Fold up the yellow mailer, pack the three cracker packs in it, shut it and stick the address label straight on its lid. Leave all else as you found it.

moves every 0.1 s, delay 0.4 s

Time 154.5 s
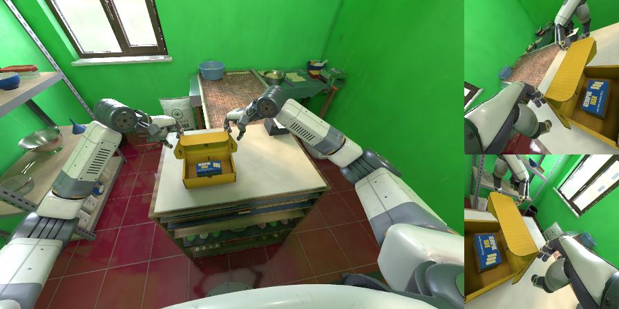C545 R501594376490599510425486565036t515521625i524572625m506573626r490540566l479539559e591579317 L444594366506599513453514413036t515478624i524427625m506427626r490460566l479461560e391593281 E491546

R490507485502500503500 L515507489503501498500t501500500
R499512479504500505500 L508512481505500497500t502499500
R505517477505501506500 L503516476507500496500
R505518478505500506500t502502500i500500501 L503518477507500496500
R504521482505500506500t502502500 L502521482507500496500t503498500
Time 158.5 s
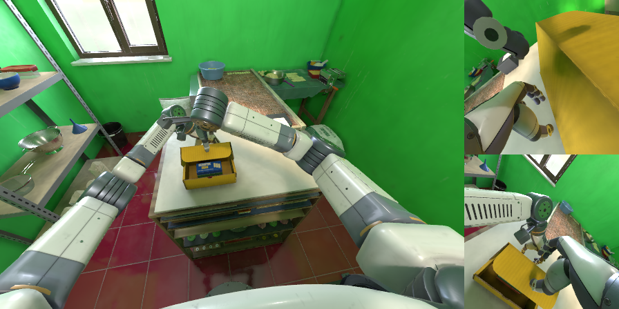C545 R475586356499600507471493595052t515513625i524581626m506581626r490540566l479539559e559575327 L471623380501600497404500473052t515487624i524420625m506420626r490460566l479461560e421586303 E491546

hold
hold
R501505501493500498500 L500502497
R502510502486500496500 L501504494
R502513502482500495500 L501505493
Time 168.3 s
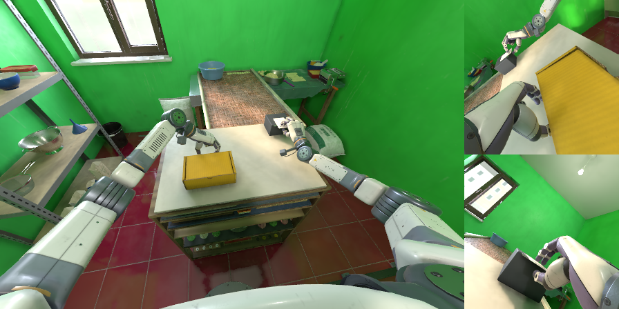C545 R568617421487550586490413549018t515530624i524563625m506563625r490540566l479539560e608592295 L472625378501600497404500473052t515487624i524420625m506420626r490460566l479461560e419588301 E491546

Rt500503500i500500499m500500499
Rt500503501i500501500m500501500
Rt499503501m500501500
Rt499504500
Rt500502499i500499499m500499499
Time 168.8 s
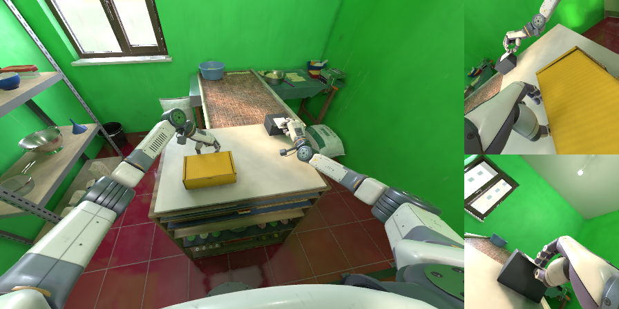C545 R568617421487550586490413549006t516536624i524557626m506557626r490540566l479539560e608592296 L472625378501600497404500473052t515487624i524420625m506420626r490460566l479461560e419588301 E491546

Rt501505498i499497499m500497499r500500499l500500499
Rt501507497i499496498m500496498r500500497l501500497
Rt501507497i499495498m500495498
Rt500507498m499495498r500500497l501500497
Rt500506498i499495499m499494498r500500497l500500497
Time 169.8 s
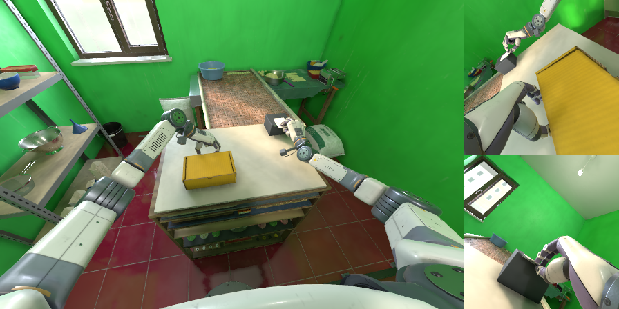C545 R568617421486550586490413549000t515543623i523557625m506557625r490540562l479539555e608592296 L472625378501600497404500473052t515487624i524420625m506420626r490460566l479461560e419588301 E491546

hold
Rr499501498l500501499
Rl500501499
R500501500
R500498499r500502499
R501493497
R501488495
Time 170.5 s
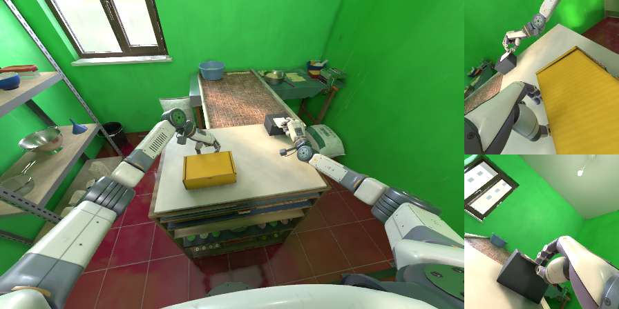C545 R568617421486550586491413549000t515543623i523556625m506557625r490541557l479541552e608592296 L472625378501600497404500473052t515487624i524420625m506420626r490460566l479461560e419588301 E491546

R502484490
R503480486t500506498
R504480480
R505480473e525482481
R496483466e524481481
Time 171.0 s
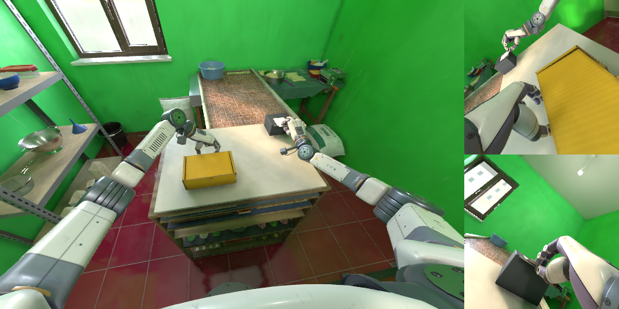C545 R568615420486550585490414549000t515543623i523555625m506555624r490543556l478542551e610592294 L472625377501600497404500473052t515487624i524420625m506420626r490460566l479461560e419588300 E491546

R478488462
R462495461
R457496463
R457497464
R458496463e497506500
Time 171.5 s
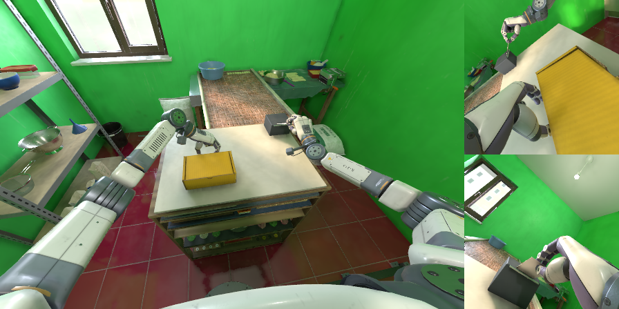C545 R569605409487550586490413549000t515543623i523555625m506555624r490543556l478542551e619585287 L472625378501600497404500473052t515487624i524420625m506420626r490460566l479461560e419588301 E491546

R458497463e495508502
R458496463e492511503
R457497463e488515504
R457497463500499500500
R457496463
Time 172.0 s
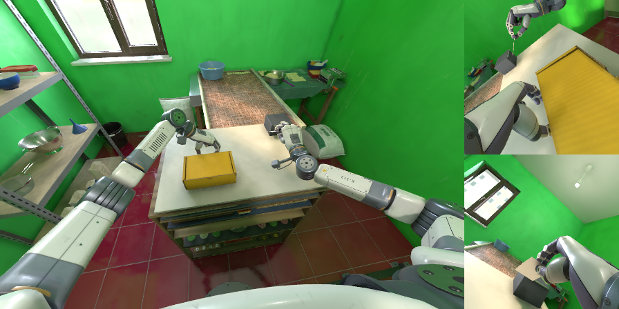C545 R549603390487550585490414549000t515543623i523555625m506555624r490543556l478542551e621586284 L472625378501600497404500473052t515487624i524420625m506420626r490460566l479461560e419588301 E491546

R457496464
R454497467e470527510 L500492502
R451498474e463528514 L499478506501497500500
R447499479e455529516 L499465505502495500500
R446499484e450528515 L500460499503494501500
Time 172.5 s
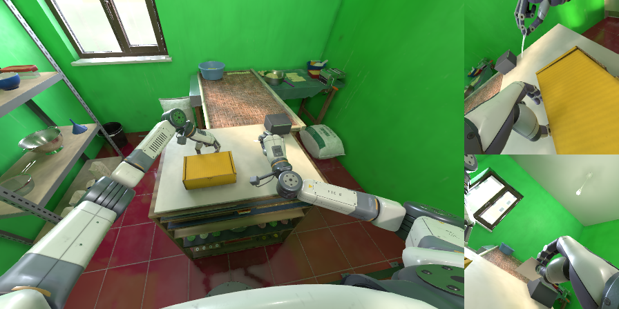C545 R528601371486550585490413549000t515543623i523555625m506555624r490543556l478542551e615594286 L472625378501600497404500473052t515487624i524420625m506420626r490460566l479461560e419588301 E491546

R445500486e447525513 L500468495502496501500
R445500487e446522511 L500482497
R444502488e444519509
R444503490e444515507
R456504492
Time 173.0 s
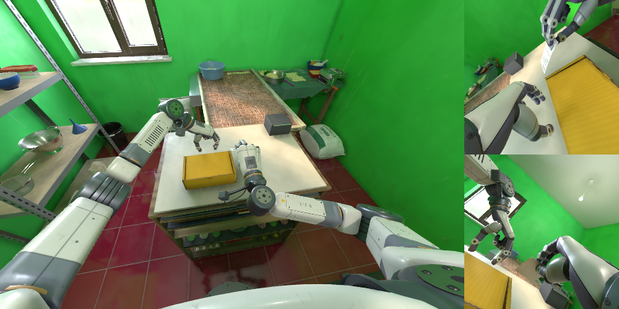C545 R504600358486550585490413549000t515543623i523555625m506555624r490543556l478542551e595608292 L471614379500600499405500468052t515487624i524420625m506420626r490460566l479461560e417585302 E491546

R476502495
hold
hold
Rt499506498m500497499
hold
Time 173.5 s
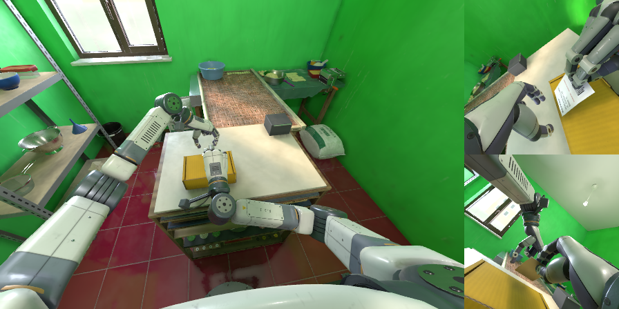C545 R477601353486550585490413549000t515543623i523555625m506555624r490543556l478542551e568617296 L472609378500600500406500467052t515487624i524420625m506420626r490460566l479461560e416584302 E491546

hold
L500500499
L500500499
hold
hold
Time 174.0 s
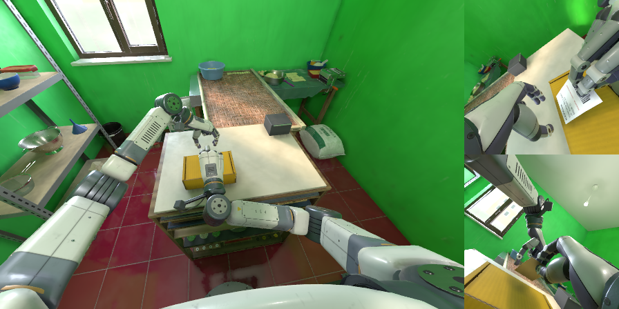C545 R476601353486550585490413549000t515543623i523555625m507555624r490543556l478542551e567617296 L472609378500600500406500467052t515487624i524420625m506420626r490460566l479461560e416584302 E491546

hold
R500508501 Lt500495500i500505500m500505500
R500516502500501500500
R501519498 Li500505500m500505500
R501516493 L499500497t500499500i500501500m500501500
R501514491 L495499482499501504500t500495499i500503499m500503499r500500499l500500499
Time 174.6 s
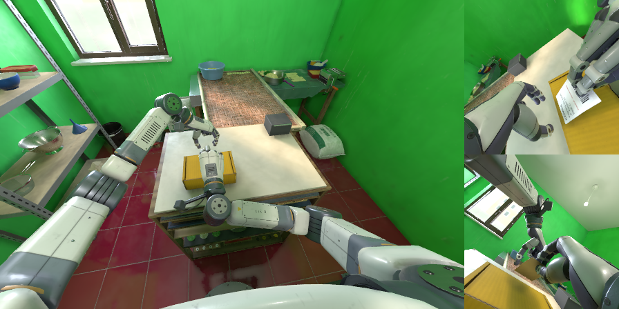C545 R476601353486550585490413549000t515543623i523555625m507555624r490543556l478542551e567617296 L471609378500600500406500467052t515487624i524420625m506420626r490460566l479461560e416584302 E491546

R501514492 L490500467499502507500t500497500i500502500m500502500r499500500l500501500
R501513493e503502497 L491505465499502508500t500493499i500504499m500504499r500500499l500500499
R501513494 L494512472498502507500t500501500i500499500m500500501r500500501l501500500
R501509497 L499517482498502506500t500501500i500499500m500499500
L501519489498502504500l500500501
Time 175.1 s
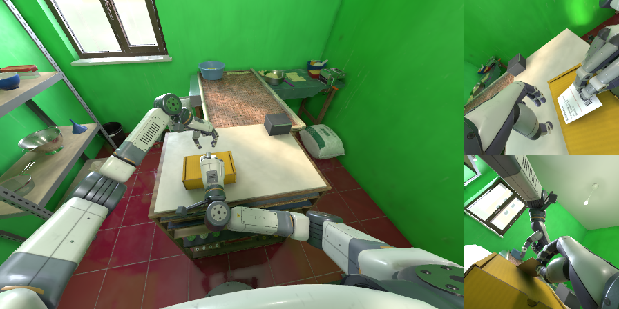C545 R476609351487550586491413549000t515543623i523555625m507555624r490543556l478542551e568619292 L471609375498600500406498467041t515481624i524426625m506425625r490460566l479461560e414585301 E491546

L501513494499501502500
hold
Rm499496498 Li501499501r500500499
hold
Li501498501m500499501
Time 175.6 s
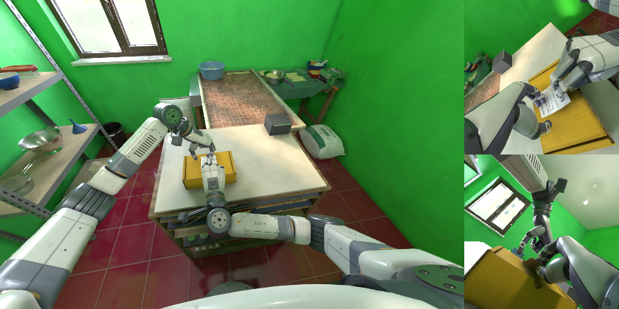C545 R477614349487550586491413549000t515543623i523555625m507555624r490543556l478542551e569620291 L468615363487599498405487471037t515479624i523427625m506427625r490460567l479461560e408589296 E491546

Rt500503499i500498499m500498499
R499499501t501500500i500501500m501500500
Rt500498500i500502500m501502500 L498505502
R500499501t500496500i500504500m500505500 L497505506i502497501m501498501
Rt500490500i500507500m500507500r500499502l500499501 L497504510
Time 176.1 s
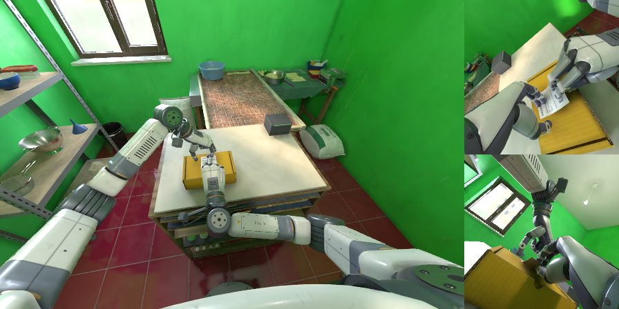C545 R477614349487550586491413549000t514543623i523555625m506555624r490543556l478542551e569620291 L468615363487599499405488471037t515479624i523428625m506427625r490460566l478461560e408589296 E491546

R500499501t500489501i500505501r500498504l500500503 L497504512i501496501
R500499497t500489501i501503501m500503501r500499503l500499503 L497505509m500498501
R501499490t501492501i501501501r500499506l501497504 L499505502i499496501
R503500483t500495500l501498505 L500505496
R504500478i500501500m500501500r500499505l500500503 L500506490m499499501
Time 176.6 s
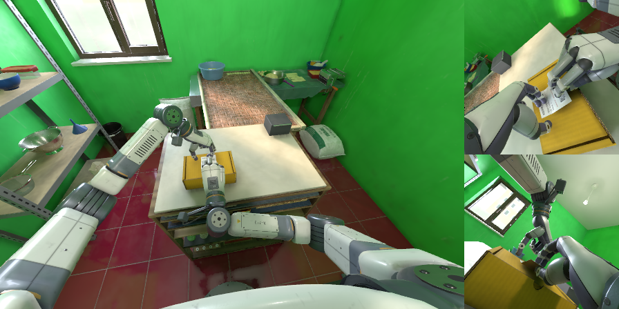C545 R477613349487550586491413549007t515538624i523559624m506560624r490543556l478542551e569620292 L468615364487599498405487471037t515479624i525428625m507427625r490460566l478461560e408589297 E491546

R506498475r500500502l500500503 L500506488i499496501
R509496475t499498500r500500502e509502492 L501506487
R516490476 L501507486i498496501
R524484479t499501499 L502507483
R523485485 L503507480
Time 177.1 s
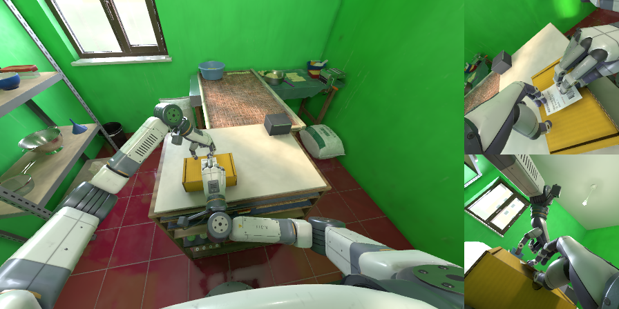C545 R478613345487550586491413549020t516528624i524563626m507563625r490540564l479539558e569621289 L468614364488599498405488472037t515479624i525427625m507427626r490460566l478461560e408589297 E491546

R513492493t500502500 L503507479i501497500
Rt500502500 L503507479m501498500
R499500501t500502500 L502507480
Rt500502500 L502506484i502498500
hold
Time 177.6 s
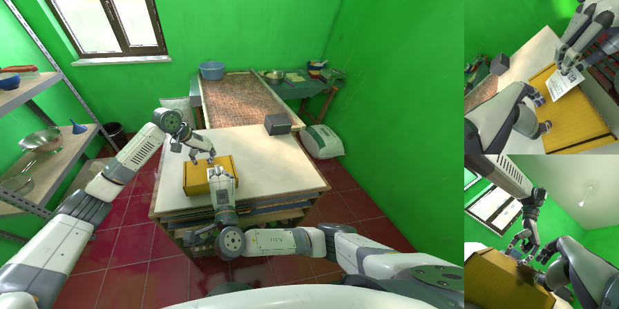C545 R486608334486550586491413549021t515527624i524563625m507564625r490540566l479539559e577622285 L469615357488599499405488470038t515479624i522426626m506427626r490460566l478461560e405592293 E491546

Rt500502501 Lm500499500
L500505499i502498501
hold
Li502498501
hold
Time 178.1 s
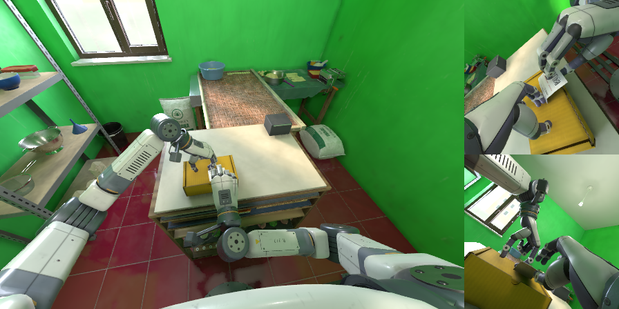C545 R487607333487550586491413549019t515530624i524563625m507564625r490540566l479539559e578621285 L470615349488599499405488470038t515479624i523426625m506426625r490460566l478461560e402594289 E491546

Li502498501
Rt500502500i500495500m500495500
Lm500500501
Ri500494500m500495500 Li501498500m500501500
Ri500494500m500495500
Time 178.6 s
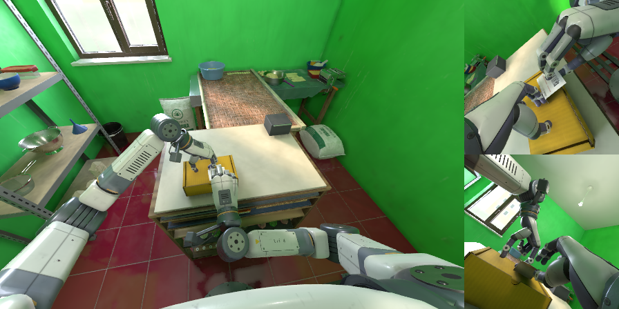C545 R487607333487550586491413549017t515531625i524563625m507564625r490540566l479539559e578621285 L471615349488599498405488471038t515479624i524426625m506426625r490460566l478461560e402594289 E491546

Ri500494500m500495500
Ri500494500m500495500
Rt500502500i500497500
Rt501507498i499498499m500499499r500500499
Rt501511497i499497498m499498498r500500497l501501498
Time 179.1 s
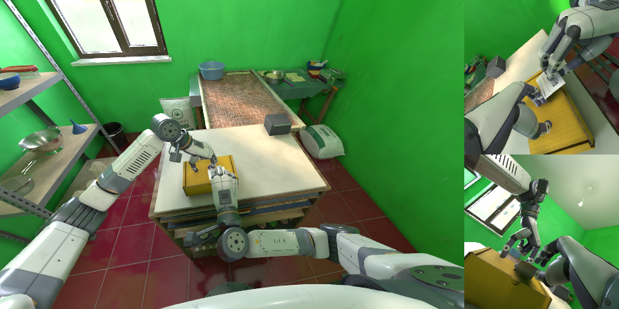C545 R487607333487550586491413549009t515533625i524557626m507558625r490540566l479539559e577621285 L471615349488599498405488471038t515479624i524427625m506426625r490460566l478461560e402594289 E491546

Rt501511496i499497498m499497498 Li500497501
Ri499497498r500500497l501500497 Lm500501501
Ri499495498m500496498r500500497l500500498
Rr500500497l500500498
Rr500500497l500500498
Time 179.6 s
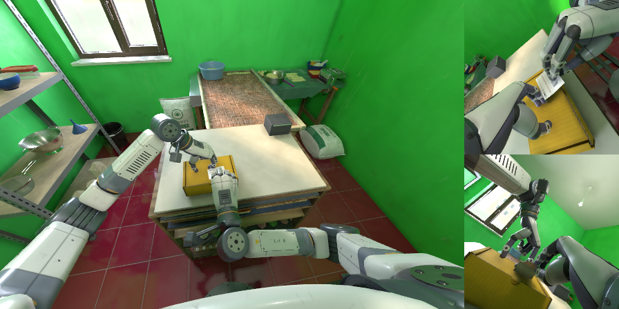C545 R487607333487550586491413549000t515538624i523551625m506553625r490540565l479539559e577621285 L471615349488599498405488471038t515479624i524427625m506426625r490460566l478461560e402594289 E491546

Rt501507498r500500497l500501498
R499501501l500501498
R499501502r500501498l500501498
Li500497500
Rr500501498l500501498
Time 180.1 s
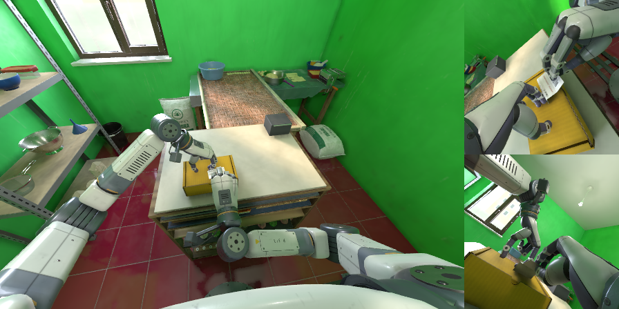C545 R487607333487550586491413549000t515540623i524550625m506552624r490540560l479540555e577621285 L471615348488599498405488471037t515479624i524427626m506427626r490460566l478461560e402594289 E491546

hold
hold
R500497499r499501499 Lm501500500
R500493498
R500490498 Lm500499500
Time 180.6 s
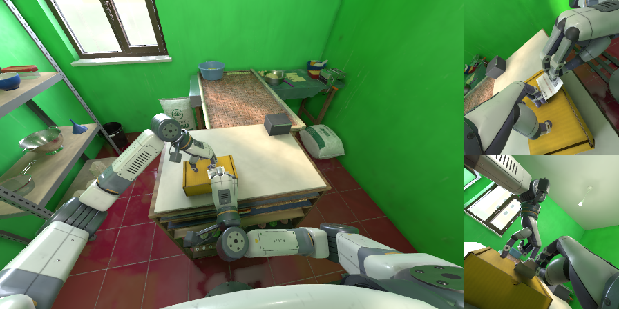C545 R487607334487550586491413549000t515540623i524551625m506552624r490541557l478541552e577621285 L471615348488599498405488471037t515479624i524427625m506427625r490460566l478461560e402594289 E491546

R500491499 Lm500499500
R500494500
hold
hold
hold
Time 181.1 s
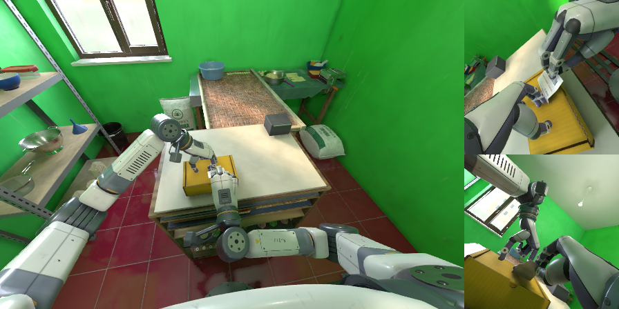C545 R487605333487550586491413549000t515540623i524551625m506552624r490542556l478542551e577622285 L471615348487599498405488471037t515479624i523427625m507427625r490460566l478461560e402594289 E491546

R500496501 L499495514500499499500i501498501m500499501
R500492501 L500486529500497497500
R500493501 L503481547501496495500
R500497502e500498505 L506485550501496494500i500502500
R495500508500499500500e497496509 L505491536m500501499
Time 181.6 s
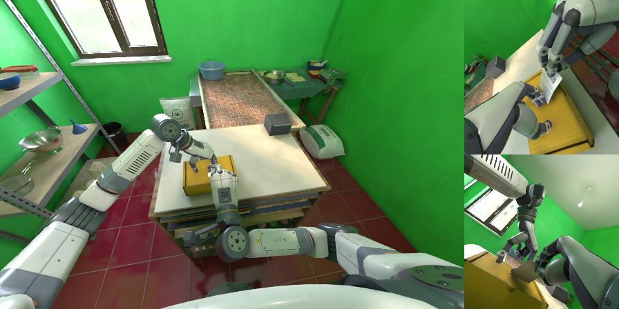C545 R487603333487550586491413549000t515540623i524551625m506552624r490542556l478542551e576622285 L471615348488599498405488471038t515479624i523426625m507427625r490460566l478461560e402594289 E491546

R488500517 Li499502499
R484500523500498500500
R482500524
R484500524500498500500
R485500522
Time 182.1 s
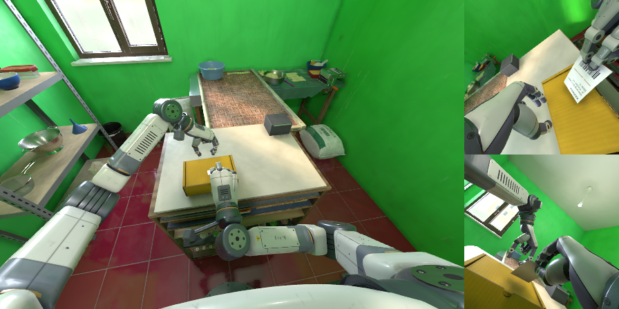C545 R486601334486550586490413549000t515540623i524551625m506552624r490542556l478542551e575621287 L472609366495600498406494466038t515479624i524426626m507426626r490460566l478461560e410588298 E491546

R491500514e494495509
hold
L500500500
hold
hold
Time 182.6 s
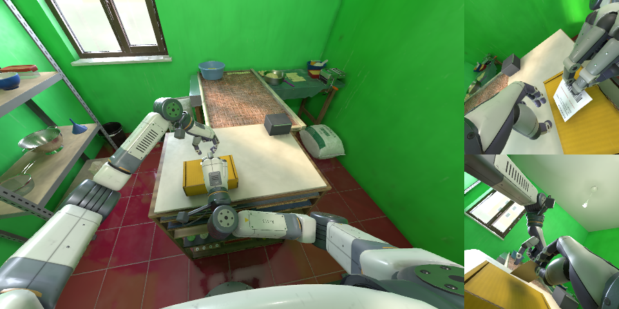C545 R478601345484550585489413549000t515540623i524551625m506552624r490542556l478542551e570619293 L472609367495600499406495466037t515479624i523427625m507427625r490460566l478461560e411588298 E491546

hold
hold
hold
L501500501
hold
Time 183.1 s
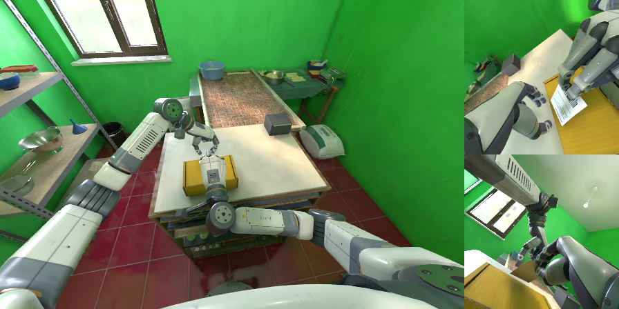C545 R477601347484550585489413549000t515540623i524551625m506552624r490542556l478542551e569618294 L472609367495600499406495466037t515479624i523427625m507427625r490460566l478461560e411588298 E491546

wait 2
R500504501500503500500
R501509502500506500500
R502514497500506500500
R502516490 L499500497
R503518487 L495502483499501502500
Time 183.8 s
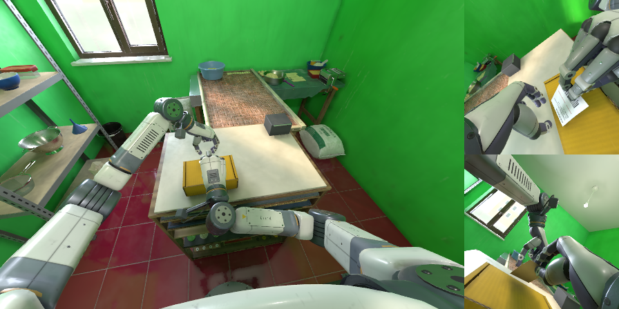C545 R477601347484550585489413549000t515540623i524551625m506552624r490542556l478542551e569618294 L473609367495600499406495466037t515479624i523427625m507427625r490460566l478461560e411588298 E491546

R503518489 L491505469498502504500
R501518493 L492509468498502505500
R500517496 L496513476498501504500
R500511499 L500517485498501503500
L502517489498501502500
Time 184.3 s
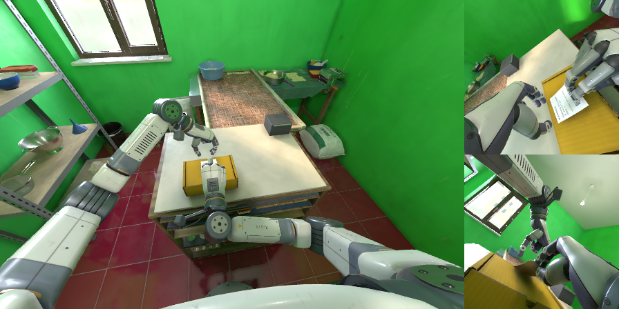C545 R479608343489550586492413549000t515540623i524551625m506552624r490542556l478542551e568621289 L471609363493600498406493467037t515479624i523427625m507427625r490460566l478461560e409588297 E491546

R500501500 L502511494
L500507496499501501500
Li501497501m500498501
Li502497501
hold
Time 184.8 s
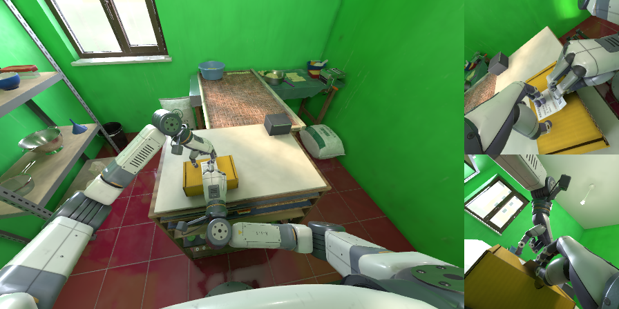C545 R479614342489550586492413549000t516539623i524550625m506552624r490542556l478542551e569623287 L470615354488599496406488469036t515479624i523429624m507428625r490460566l478461560e405593292 E491546

Li502496502
hold
R500499501 L499507499i502495502m500497502
hold
Li502494501
hold
Li501494501
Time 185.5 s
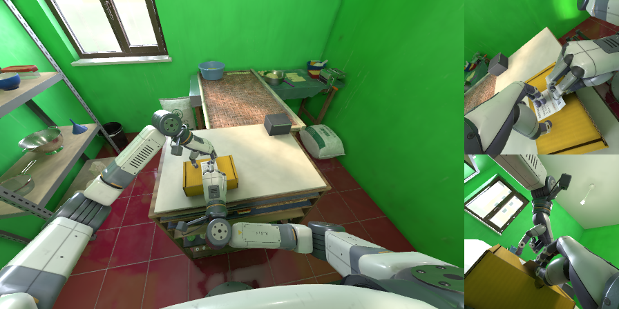C545 R479614342489550586492413549000t515539623i524550625m506552624r490542556l478542551e569623287 L470615354489599496406488469036t515479624i523429625m506427625r490460566l478461560e405593292 E491546

Li501494501
Rt500504499i499498499m500498499 Li501493501
R500500502t500501500i500500501m500499500e501498504
Rt500498500i500502500m500502500
Rt500496500i501505500m500504500 Li500493501
Rt500491500i501511500m500510500r500499502l500499501 Li500492501
R500499502t500489501i500511501r500498506l500500503
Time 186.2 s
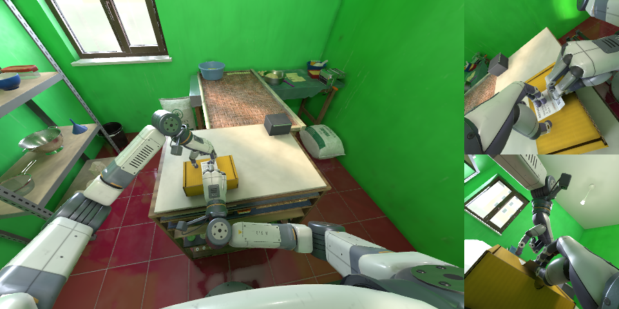C545 R479614342489550586492413549000t515539623i524550625m506552624r490542556l478542551e569623287 L470615354489599496406488469037t515479624i524428625m506427625r490460566l478461560e405593292 E491546

Rt500489501m500506501r500499505l500499503 Lm500497500
Rt500491501l501498506
Rr500500502
Rt499495501r500500502l500500503 Li501492501
Rr500500502l500500502 Lm501499501
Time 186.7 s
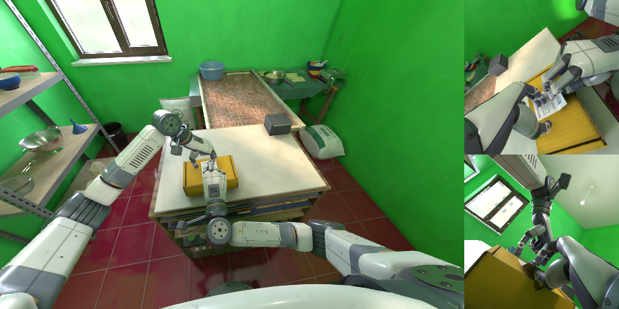C545 R479613343489550586492413549016t515531624i524562625m506562625r490540560l478541553e569622288 L470614354489599496406488469037t515479624i524428625m506427626r490460566l478461560e405593292 E491546

Rr500500502 Li501491501
Rr500500502 Lm501500501
R500502501r500500502 Li501491500
R500502500
R500501499t499496501r500500501
R500501498 Lm500500501
R500501497 Li501493501
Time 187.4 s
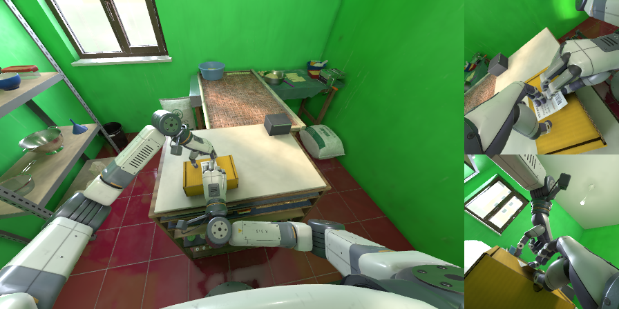C545 R479613343489550586492413549020t515528624i524563626m506563625r490540564l478539559e569622289 L470614354489599496406488469038t515479624i524427625m507425625r490460566l478461560e405593292 E491546

R501501496t499497501
R501500495
Li501493502
Lm499500501
hold
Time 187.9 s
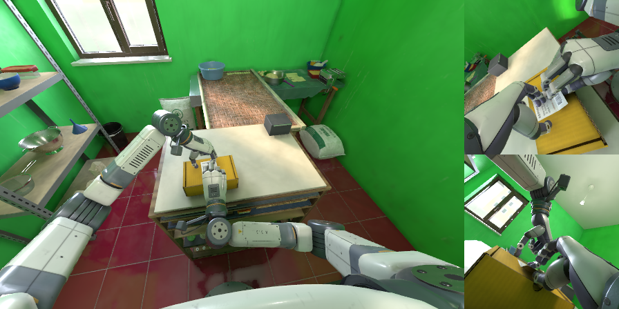C545 R479613342490550586492413549020t515528624i524563626m506563625r490540566l478539559e569622288 L470615353489599496406488469038t515479624i524426625m507426625r490460566l478461560e405593292 E491546

R500501499t499498500
Li501494501
Rt500500499
Lm500499500
R500502503
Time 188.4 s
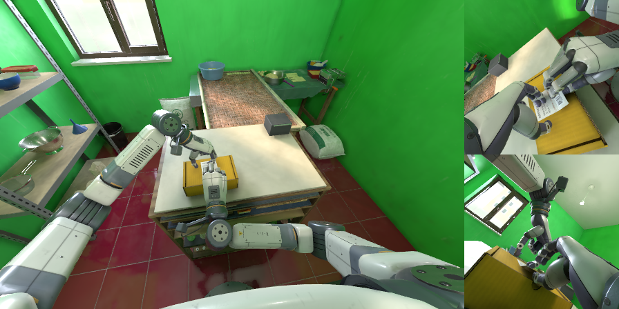C545 R479612341489550586492413549022t515526625i524563626m506563625r490540566l478539559e569622288 L470614354489599496406488469038t515479624i524426626m506427626r490460566l478461560e405593292 E491546

R500502503
R500502502t500500501
Li501495500m500500499
hold
Rt500499500
R500501500
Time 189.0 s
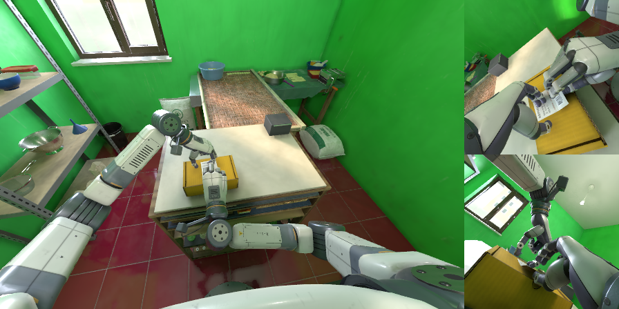C545 R479613341489550586492413549020t515528624i524563626m506563625r490540566l478539559e569622287 L470614354489599496406488469038t515479624i524426626m506426626r490460566l478461560e405593292 E491546

R501501497
R501500495
R501498493
R501497492 Li500496502
R502496491t500501500
R502497493t500502500
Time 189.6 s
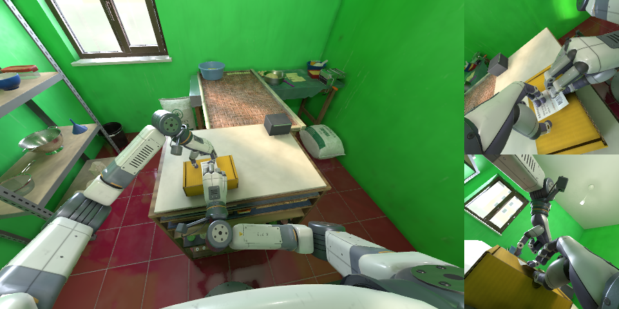C545 R479613340489550586492413549019t515529624i524563626m506563625r490540566l478539559e569623287 L470615353489599496406488469038t515479624i524426625m506427625r490460566l478461560e405593292 E491546

hold
R500500500
Rt500501500
hold
hold
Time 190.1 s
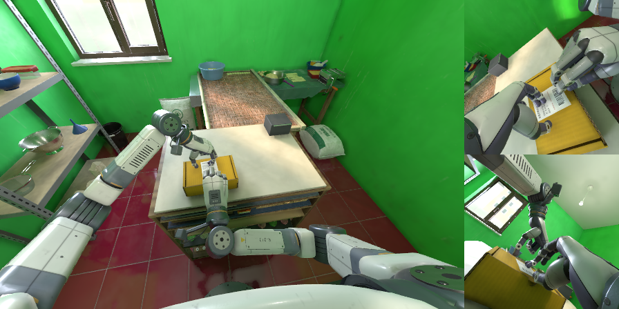C545 R480612336490550586492413549019t515529624i524563626m506563625r490540566l478539559e570624285 L470614354489599496406488469038t515479624i523427626m506427625r490460566l478461560e405593292 E491546

Li501495500
R506501504500499500500
R518501508500498500500e524491505
R528501512500497500500 Li501496501
R530503514500497500500
R525506514
R517509512 Li501496501
R510509508 L499507496
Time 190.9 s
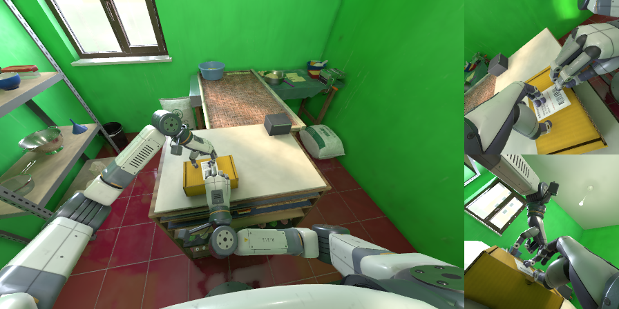C545 R483611337488550586491413549018t515530624i524563626m506563625r490540566l478539559e574622286 L470615353489599496406488469038t515479624i524426625m506427625r490460566l478461560e405593292 E491546

L501507490
L502506488
Rt499496501 L501506491
Rt499495501
Rt498494501
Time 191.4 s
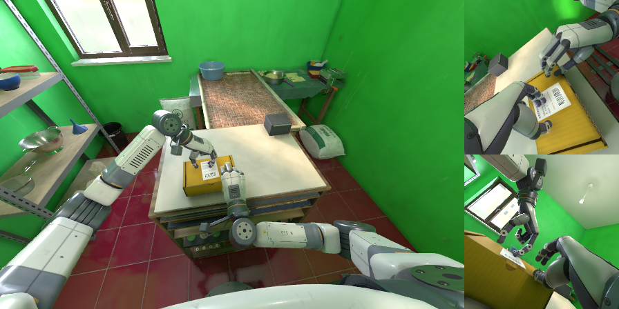C545 R494614342486550586490413549015t515533624i524563626m506563625r490540566l478539559e586618286 L470615353489599496406488469038t515479624i524426625m506427625r490460566l478461560e404593292 E491546

Rt498493501 Li501498501
R500503502 L500505499
Rt497492501 L501506492
L503506483i501498500
Rt497492501 L504506478i501498500
Rt497491501 L504505479
